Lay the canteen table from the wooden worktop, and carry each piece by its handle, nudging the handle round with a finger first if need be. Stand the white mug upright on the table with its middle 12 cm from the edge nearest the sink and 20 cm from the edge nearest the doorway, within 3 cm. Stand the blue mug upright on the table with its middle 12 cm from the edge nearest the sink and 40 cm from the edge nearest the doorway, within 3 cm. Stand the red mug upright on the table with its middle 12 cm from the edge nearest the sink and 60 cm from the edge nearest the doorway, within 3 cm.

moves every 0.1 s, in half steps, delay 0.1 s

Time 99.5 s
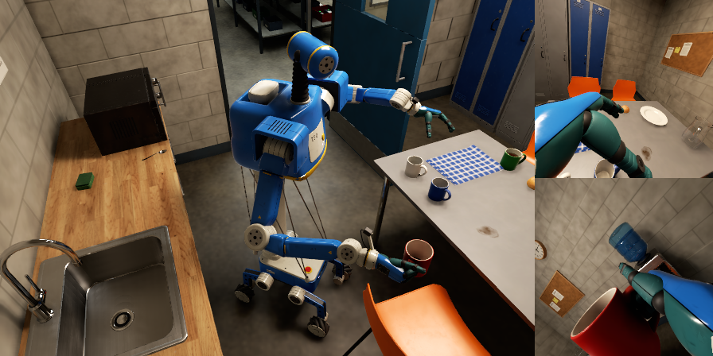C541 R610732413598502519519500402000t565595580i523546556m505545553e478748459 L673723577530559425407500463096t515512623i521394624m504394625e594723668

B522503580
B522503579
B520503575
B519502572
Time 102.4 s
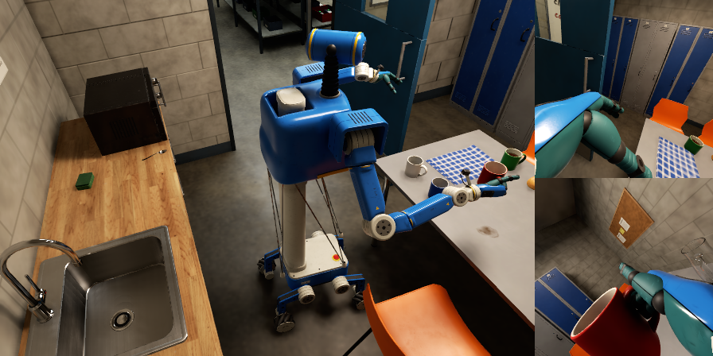C541 R714743515564505576577499436000t565595580i523546556m505545553e585753471 L655723679572559463454500411096t515512623i521394624m504394625e532723697

R501608510494508503500
R501610510493508505500
R500608512493506505500
R500608512494506503500
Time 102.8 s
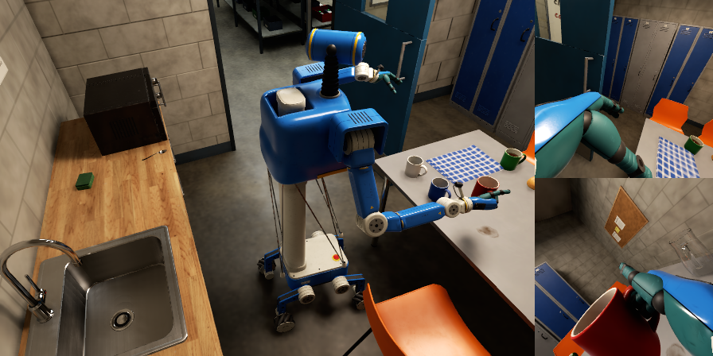C541 R714765517568510573573498432000t565595580i523546556m505545553e583761483 L655723679572559463454500411096t515512623i521394624m504394625e532723697

R500610512496504503500
R500608513498504504500
R500600512499502502500
R500590513e529506555
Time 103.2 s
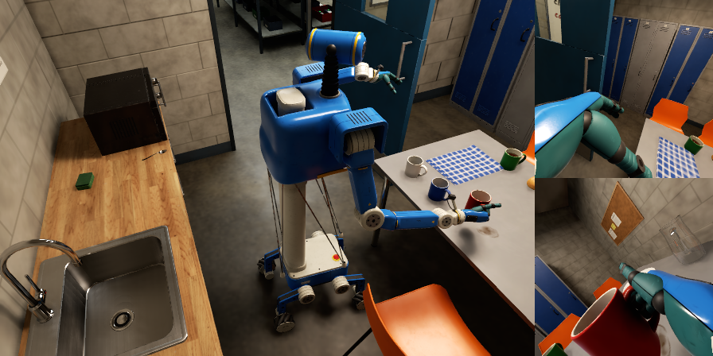C541 R715787519569513571572497430000t565595580i523546556m505545553e584765495 L655723679572559463454500411096t515512623i521394624m504394625e532723697

R500574509
R498560508
R498544504
R499534502
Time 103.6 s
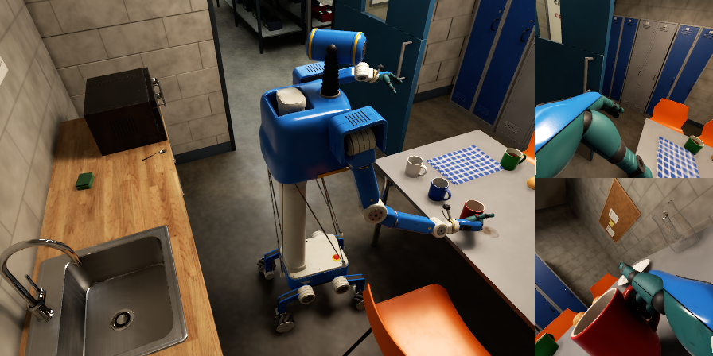C541 R715803521570513571572496430000t565595580i523546556m505545553e590765504 L655723680572559463454500411096t515512623i521394624m504394625e532723697

R497528501
R498522499
R499514497
hold
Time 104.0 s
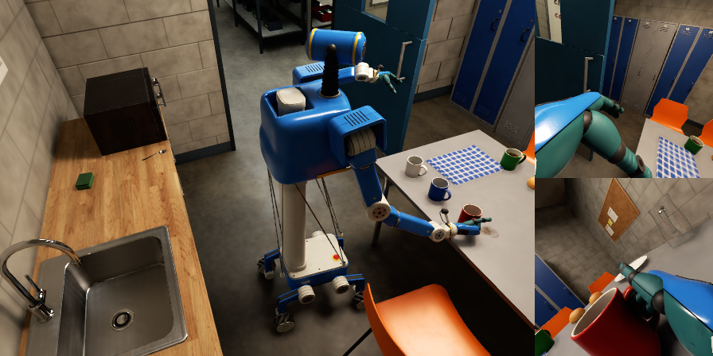C541 R715810522570513570571497430000t565595580i523546556m505545553e594764507 L655723679572559463454500411096t515512623i521394624m504394625e532723697

hold
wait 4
R498498499
hold
hold
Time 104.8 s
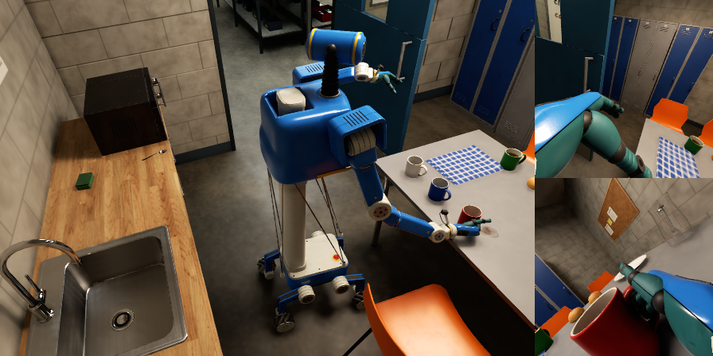C541 R715810521570513570571497430000t565596580i523546556m505545553e595764507 L655723680572559463454500411096t515512623i521394624m504394625e532723697

R498498499i500501498m500502497
R496498498i500500506m500499507
R492498498i499505527m500505531
R492498498i499517538m500519546
R491498500i500520532m499522538
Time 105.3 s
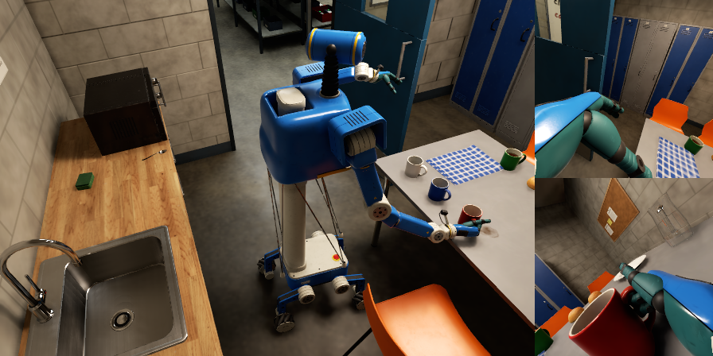C541 R715811521570513570571497430000t565596580i522545572m506543572e595764507 L655723679572559463454500411096t515512623i521394624m504394625e532723697

R492498498i500515515m500520517
R492500498i500509506m500510507
R492498498i500504502m500505503
R492500498
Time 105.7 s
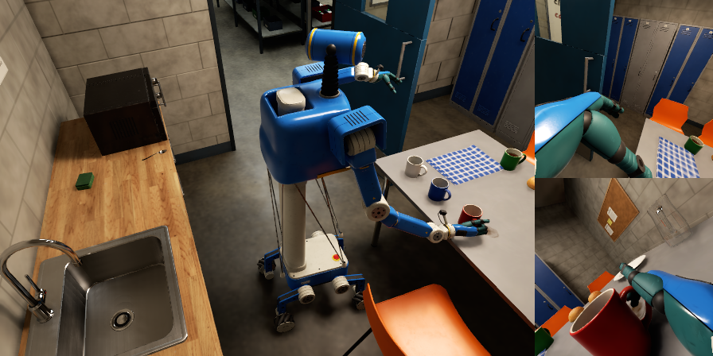C541 R714811521570513570571497430000t564596580i522565596m505566601e593765507 L654723680572559463454500411096t515512623i521394624m504394625e532723697

R492498498
R492498498
R492498498
R492498498
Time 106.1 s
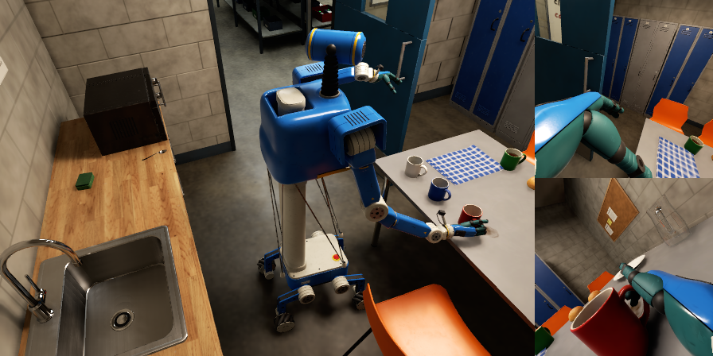C541 R712811521570514570571497430000t564596580i522566597m505568602e592765506 L654723680572559463454500411096t515512623i521394624m504394625e532723697

R493498496
R495498497
hold
hold
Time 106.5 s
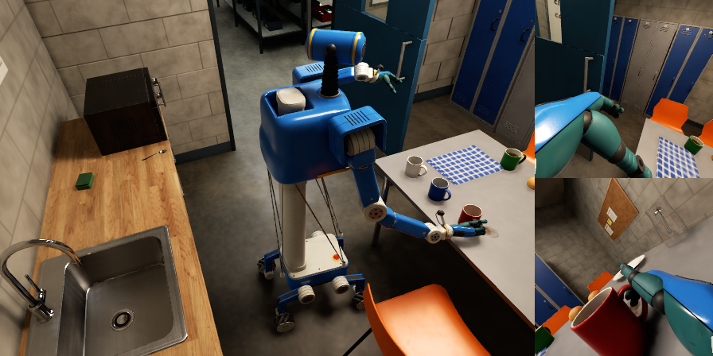C541 R711811521570514570571497430000t564596580i522566597m505568602e590765506 L654723680572559463454500411096t515512623i521394624m504394625e532723697

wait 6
R502498496
R511496488
R520494477
R518492459
R507486445
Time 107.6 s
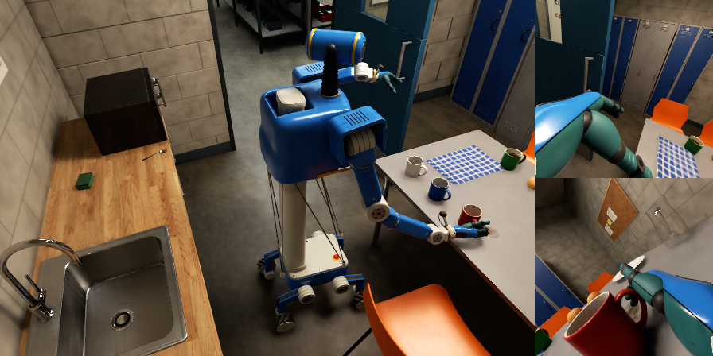C541 R714811518570514570571497430000t564596580i522566597m505568602e593764505 L654723680572559463454500411096t515512623i521394624m504394625e532723697

R498464442495500504500
R492438448493500508500
R493414462491500513500
R493404471490500515500
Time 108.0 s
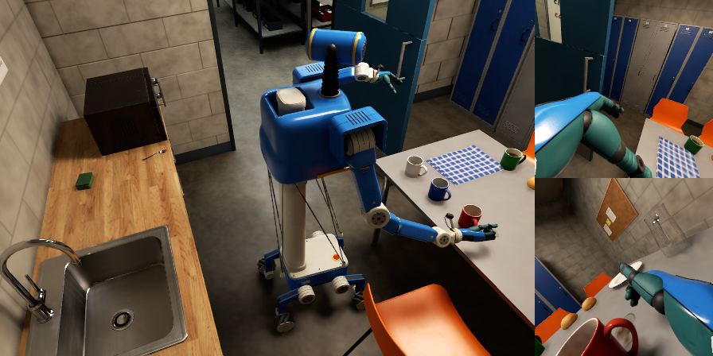C541 R714803508569518570571497430000t564596580i522566597m505568602e590763496 L655723679572559463454500411096t515512623i521394624m504394625e532723697

R493404480488500514500
R493414485488500514500
R495428488492500511500
R497440489492500510500
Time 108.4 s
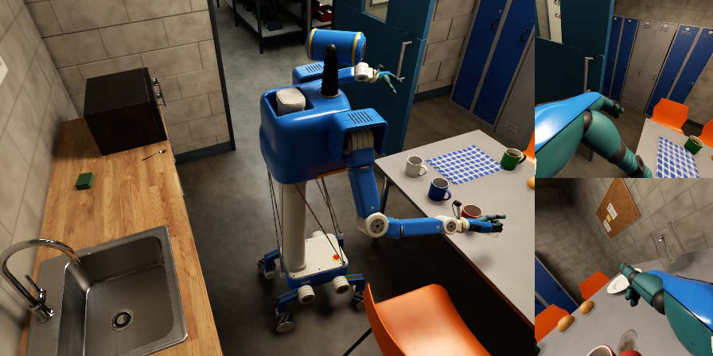C541 R713787504567531568571499430000t564596580i522566597m505568602e583758479 L654723679572559463454500411096t515512623i521394624m504394625e532723697

R498464492
hold
R498496499
hold
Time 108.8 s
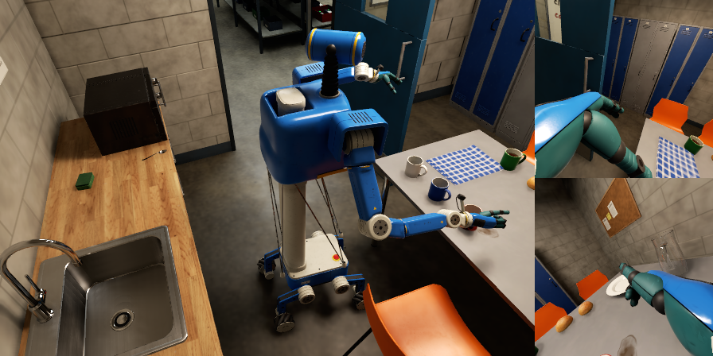C541 R712781503566534567571500430000t564596580i522566597m505568602e583754472 L654723679572559463454500411096t515512623i521394624m504394625e532723697

hold
hold
hold
hold
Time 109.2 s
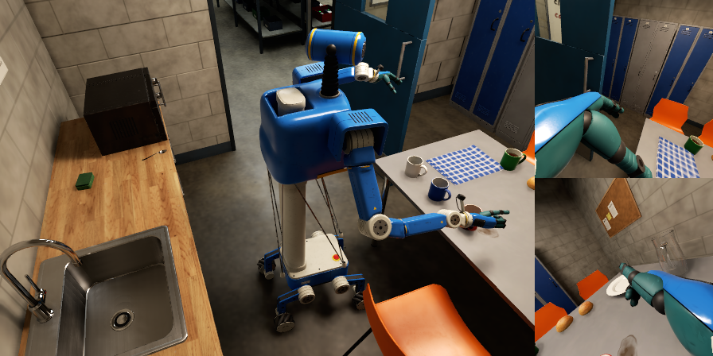C541 R712781503566534567571499430000t564596580i522566597m505568602e583754472 L654723679572559463454500411096t515512623i521394624m504394625e532723697

hold
hold
hold
hold
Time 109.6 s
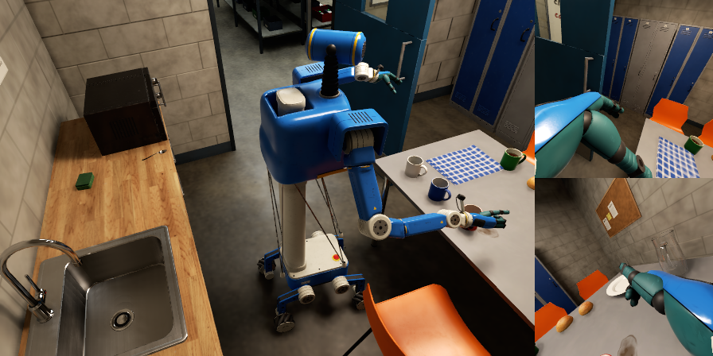C541 R712781503566534567571499430000t564596580i522566597m505568602e583754472 L654723679572559463454500411096t515512623i521394624m504394625e532723697

done
